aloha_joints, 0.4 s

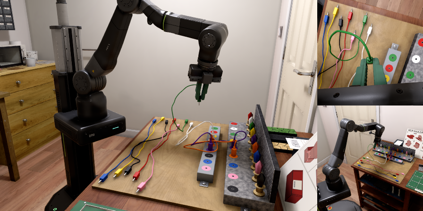R joints -20 43 59 13 90 -123, 584 174 168, -27 14 -95, 62 78 -6, 11. Torso joints 391. Camera 1119 -547 407, -69 66 -30, 69 73 0
[-0.346, 0.754, 1.025, 0.224, 1.573, -2.142, 0.10, 0.391]

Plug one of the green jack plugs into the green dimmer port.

[-0.297, 1.026, 0.680, 0.447, 1.798, -2.220, 0.00, 0.391]
